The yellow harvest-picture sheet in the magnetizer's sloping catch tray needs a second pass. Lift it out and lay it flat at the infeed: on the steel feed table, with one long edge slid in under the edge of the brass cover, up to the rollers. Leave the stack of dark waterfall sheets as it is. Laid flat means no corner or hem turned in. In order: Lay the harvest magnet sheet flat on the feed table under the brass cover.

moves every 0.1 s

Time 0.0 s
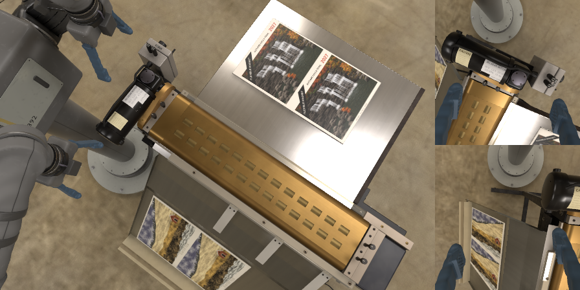C579 R408686273500600500535500594124e375641200 L431666344500600500534500594124e461633415

hold
Le496495504
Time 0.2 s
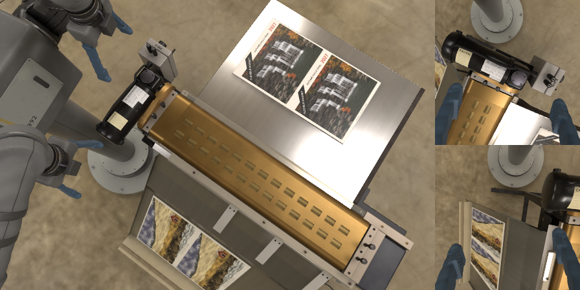C579 R408686273500600500535500594124e375641200 L431666344500600500534500594124e461633415

Le489487509
Le483480514
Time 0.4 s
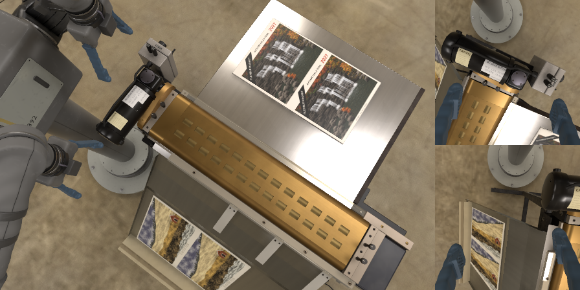C579 R408686273500600500535500594124e375641200 L431666344500600500535500594124e460632416

Le479478516
Le478477515
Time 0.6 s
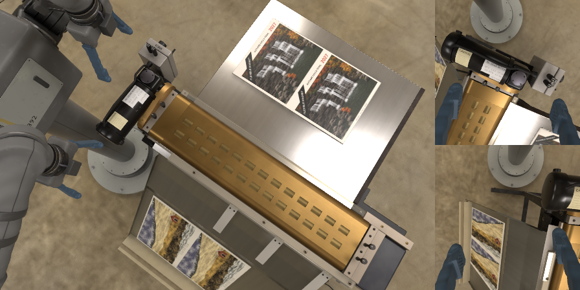C579 R408686273500600500535500594124e375641200 L431666344500600500534500594124e456628419

Le477477514
Le476477513
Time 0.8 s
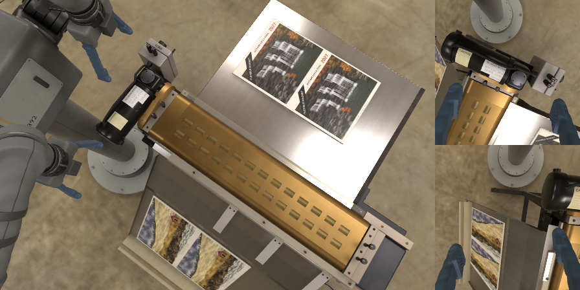C579 R408686273500600500535500594124e375641200 L431666344500600500534500594124e452624422

Le475476512
Le473476511
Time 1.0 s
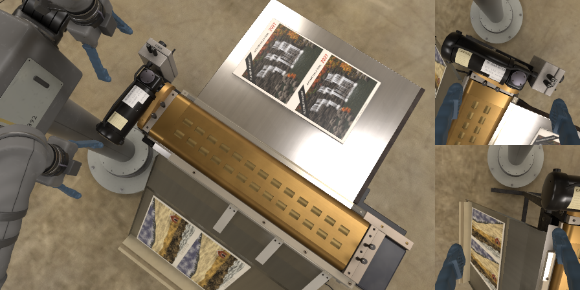C579 R408686273500600500535500594124e375641200 L431666344500600500535500594124e448620424

Le472476509
Le471476508
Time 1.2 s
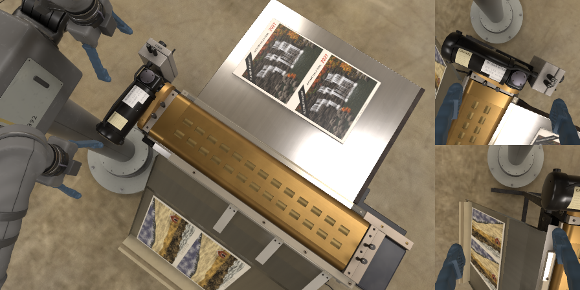C579 R408686273500600500535500594124e375641200 L431666344500600500534500594124e443615425

Le471477506
hold
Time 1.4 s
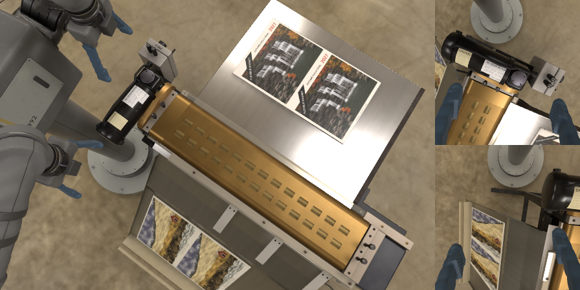C579 R408686273500600500535500594124e375641200 L431666344500600500534500594124e438611427

Le488491502
hold
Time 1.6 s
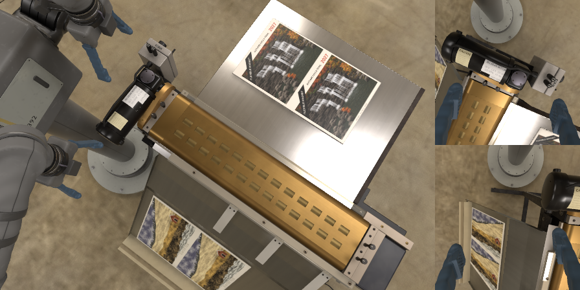C579 R408686273500600500535500594124e375641200 L431666344500600500534500594124e436609427

hold
hold
hold
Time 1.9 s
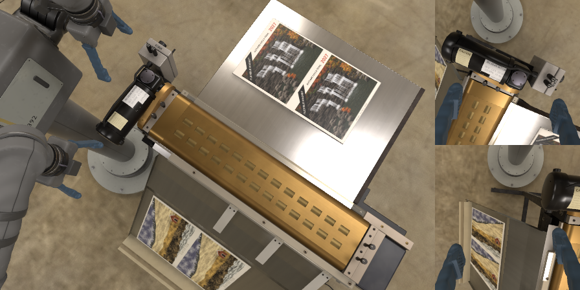C579 R408686273500600500535500594124e375641200 L431666344500600500534500594124e435609427

R501504497501502500500 L501502497500498500500
R502509494502505499500 L502504492499495500500e508503494
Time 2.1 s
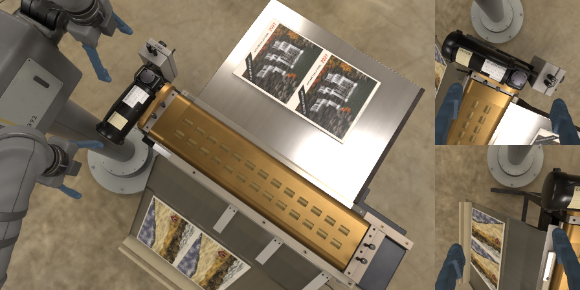C579 R409687273500600501536499593124e374641199 L431666344500600500533500594124e435609427

R505517487505509498500 L504509484498490500500e516505488
R507525482507513497500 L506513477497486499500e522507482
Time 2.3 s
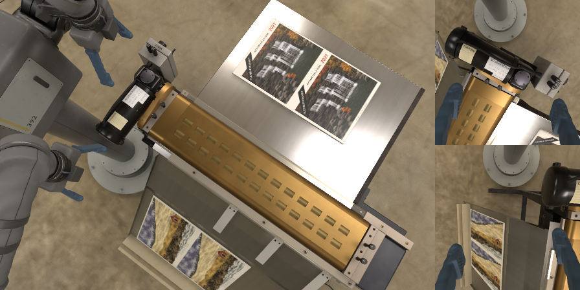C579 R409690271501600504541496591124e373644197 L432668341500600499527501596124e437609425

R510534475510518496500 L509518469497480499500e525506475
R512542469512522495500 L511521462496476499500
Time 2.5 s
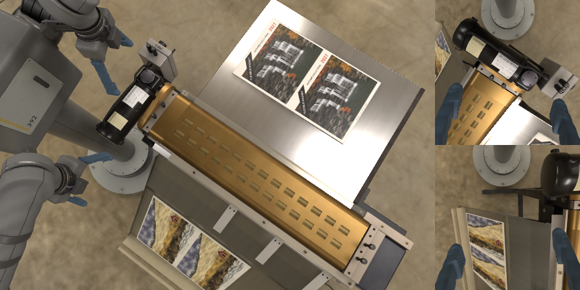C579 R411696266505599510551489585124e368651193 L433671335501600497515503599124e442610421

R514547465514525495500 L512524456495472500500
R514550463516527495500 L513525453494470499500
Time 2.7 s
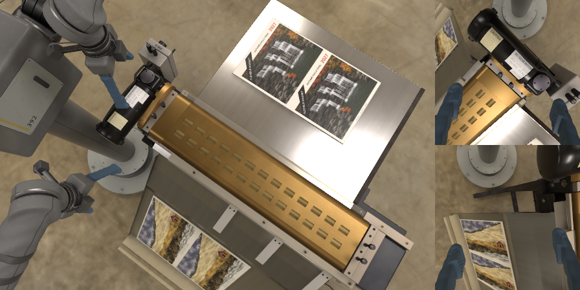C579 R414705260510598517563481575124e359661188 L435676327502600495498505600124e445610415

R514550463517527496500 L513526452494469499500
R514551462517527497500 L513526452494469499500
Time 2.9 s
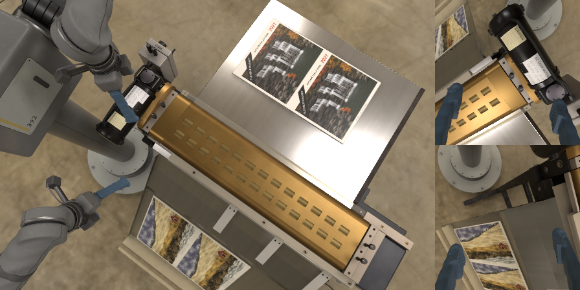C579 R416713253515595526574472561124e348670184 L438680319504600492479508597124e448610408

R515551462517527498500 L513526452494470500500e512498459
R515551462518526499500 L514526452493470501500e511500459
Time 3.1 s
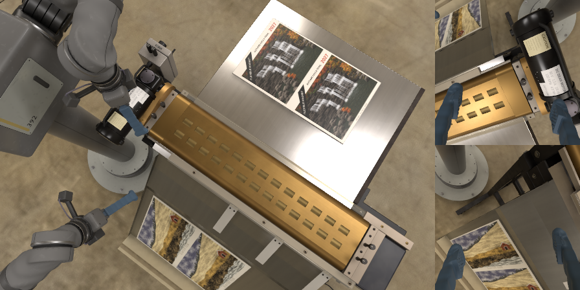C579 R419723247521592533582465545124e338677183 L440685310505599490462511592124e451609400

R515551462519526500500 L514527452493469501500
R515551463520525501500 L514527452492469501488
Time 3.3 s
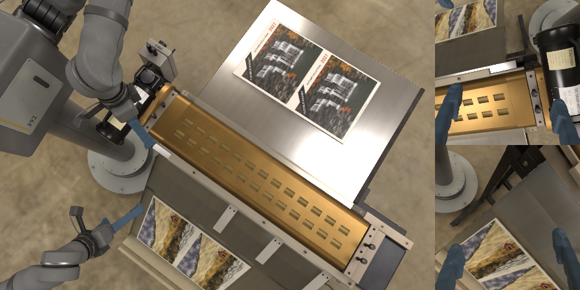C579 R421731240526588540588461527124e329682183 L442690302506599487445514582124e452610393

R516551467520525502500 L514527452492469501500
R518552471521524503500 L514526452492470501460
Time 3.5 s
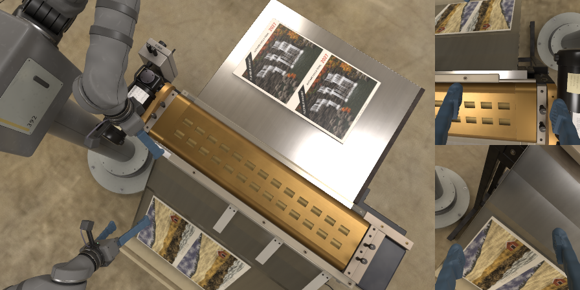C579 R424740234531583546592461509124e323686183 L444694294508598484430517570119e454611385

R521554478522523504500 L514526451492470502460
R523556485523522505500 L514526451492470502460
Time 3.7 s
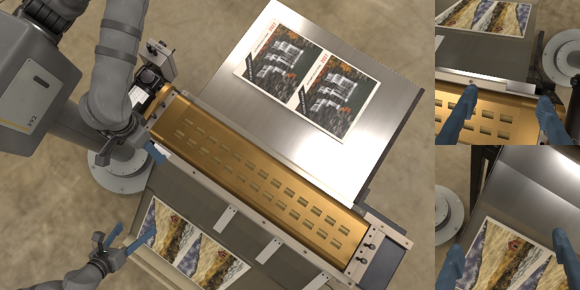C579 R427750230536577553593463491124e322690185 L446699285510598482419518555077e456612378

R525557493523521506500 L514526452491470503460
R526558498524520506500 L514527453491470503471
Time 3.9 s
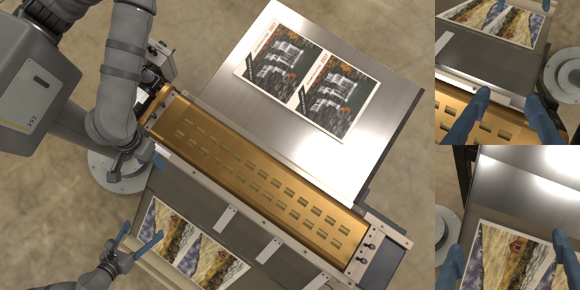C579 R432760229540570559592469474124e323697186 L449704276511597479410519539040e457615370

R527558502524519507500 L512529455491470504500
R527558504524517508500 L510531457491470504500
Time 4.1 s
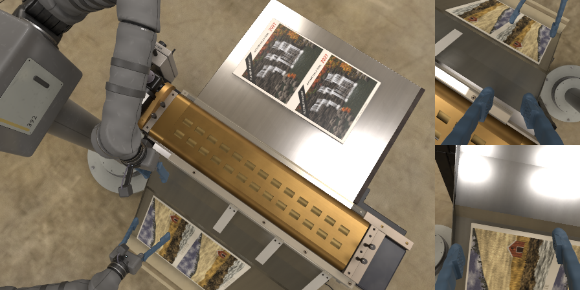C579 R436771229544563564589478460124e326704189 L450709268513596477404518521040e458618363

R527554506522516507500 L507535461490470504500e502519464
R526550509520513506500 L504538466490470504500
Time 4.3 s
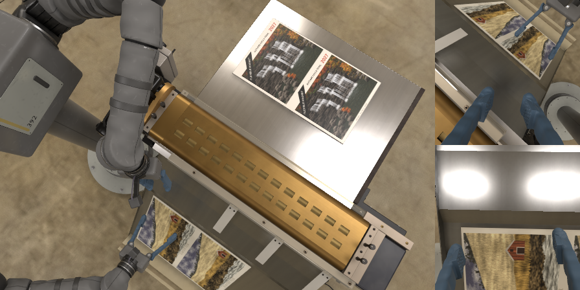C579 R441780230547556568586489450124e331713193 L451715262515596474401516502040e459622356

R523543512515511505500 L500543471490470505500
R521536514511508504500 L496546474490471506500
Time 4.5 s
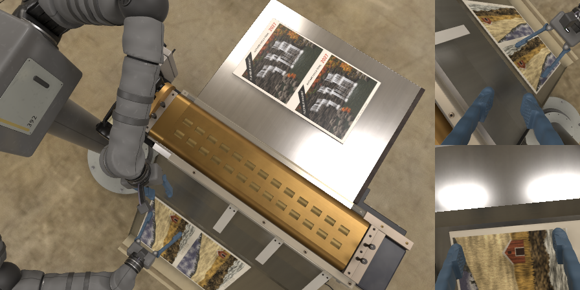C579 R445788232550551570583496444124e336720197 L451723257516595472402512483040e459626350

R517526514506505502500 L495549477489471506500
R512519513503502501500 L493550479489471506500
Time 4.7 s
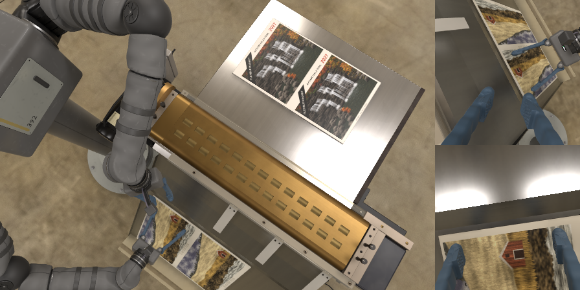C579 R447792234551549571581500442124e340724201 L450731252518593469406507466040e459631345

R508511510501501500500 L492551480489471507500
R505507507 L492551480489471508500
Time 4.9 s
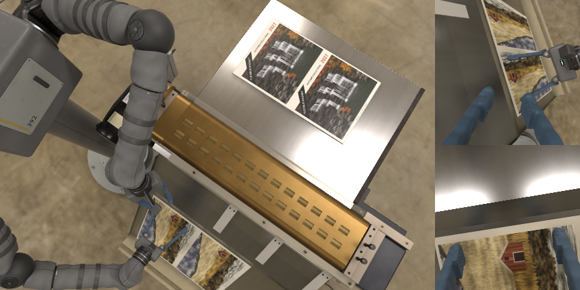C579 R449794236551548571581500442124e342726203 L448741249519592467414500450040e460638341

L493549480489472508500
L493547481490474507500
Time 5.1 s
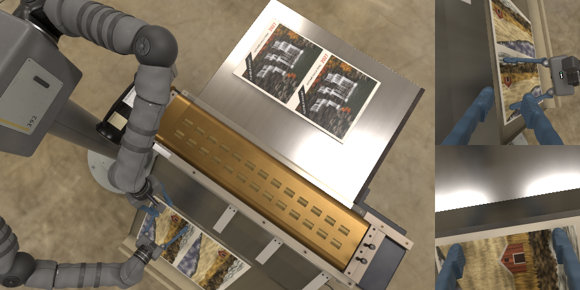C579 R449795236551548571581500441124e342726203 L447749245520591464424492436040e461646337

L494540483491478506500
L495533486492481505500
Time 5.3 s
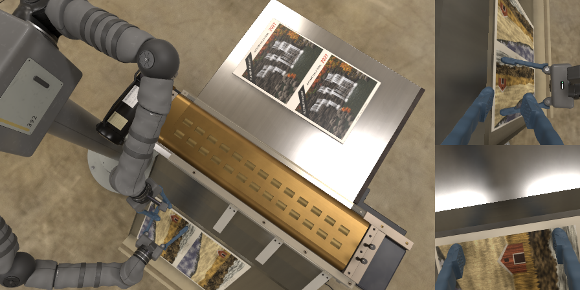C579 R449795236551548571581500441124e342726203 L446756242522590463433486427040e461654333

L496524490494486503500
R501500500 L497516494496491502500e497515492
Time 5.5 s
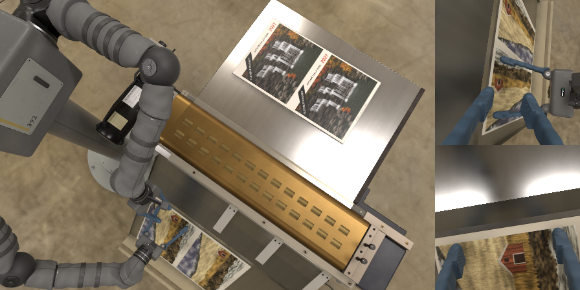C579 R449795236551548571581500441124e342726203 L445761241523589461440482422040e460659331

L499508497498495501500
hold
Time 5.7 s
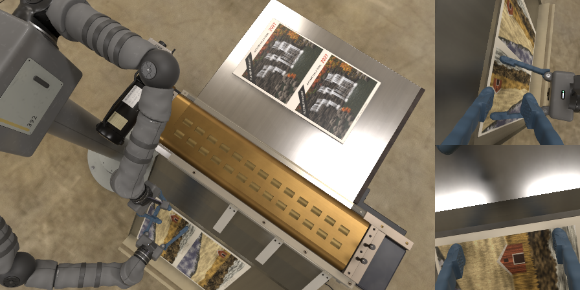C579 R449795236551548571581500441124e342726203 L445762240524589461442481421040e460661330

R500500500 L500501500
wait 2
R501502501
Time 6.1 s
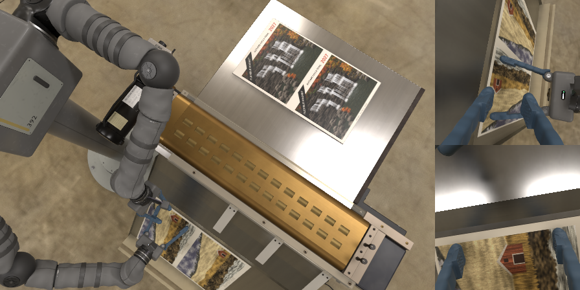C579 R449795236551548571581500441124e342726203 L445762240524589461443481420040e460661330

R502505504
R504508506
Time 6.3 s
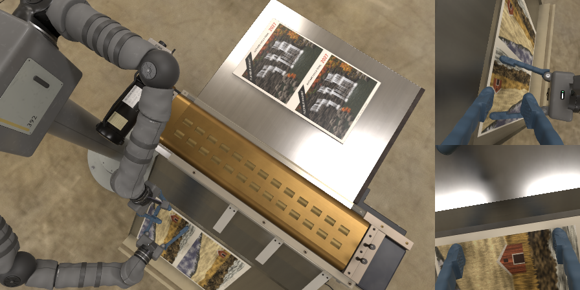C579 R450796237551548571581500441124e343727204 L445762240524589461442481421040e460661330

R505509508
R505509507
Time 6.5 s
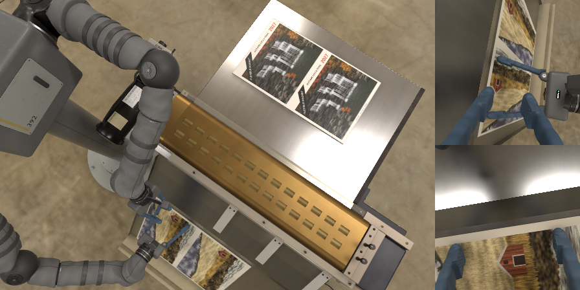C579 R450797238552548571581500441124e344727205 L445762240524589461442481421040e460661330

R505508507
R505510508
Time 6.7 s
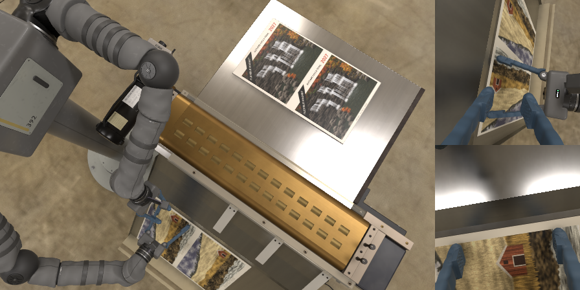C579 R450797237552548571581500441124e344727205 L445762240524589461442481421040e460661330

R506510509 L500501500
R506511510500500500490
